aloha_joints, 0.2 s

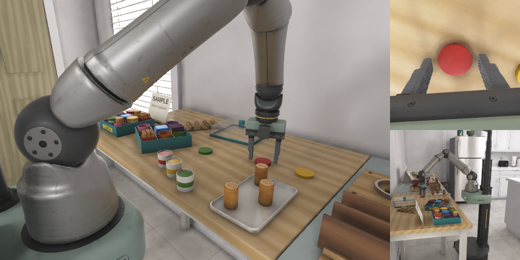R joints 36 48 44 100 -42 50 1, 572 -46 22, 0 0 -100, 43 -90 0, 64. Torso joints 530. Base. Camera -39 -409 339, 63 71 -31, 74 -67 -1
[0.637, 0.836, 0.772, 1.747, -0.741, 0.870, 0.025, 0.59, 0.530, 0.000, 0.000, 0.000]

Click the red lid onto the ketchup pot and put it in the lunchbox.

[0.630, 0.847, 0.760, 1.748, -0.750, 0.857, 0.031, 0.59, 0.530, 0.000, 0.000, 0.000]
